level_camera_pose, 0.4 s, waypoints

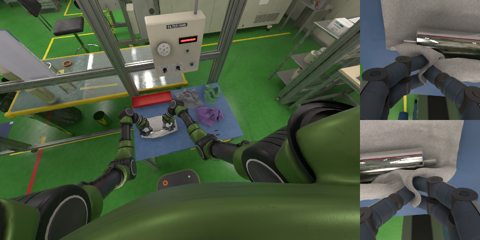R -73 882 387, 6 96 -26, 97 0 23, 0, tips 0 -13 143, 12 -2 143, -12 -4 143. L -253 883 344, 6 96 -27, 97 0 23, 0, tips 0 11 144, 12 0 146, -12 1 144. Base. Camera 1753, 0 88 47, 100 0 0
R482721347506596474597500523000t500500500i500500500m500500500 L437721336506596473597500523000t500500500i500500500m500500500 B500500500

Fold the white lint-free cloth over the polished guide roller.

R481723352508594467597500523000t500528483i500482488m500482488 L435723342507594467597501523000t500468480i500523485m500519488
